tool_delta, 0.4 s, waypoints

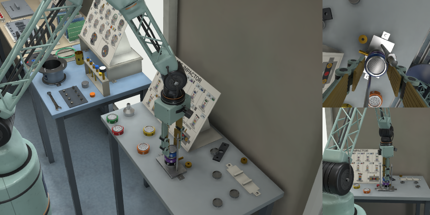R 42 1084 1153, 0 100 0, -70 0 -72, 55. Camera 2047, 0 61 79, 100 0 0

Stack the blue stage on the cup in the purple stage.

R500501508500500500494
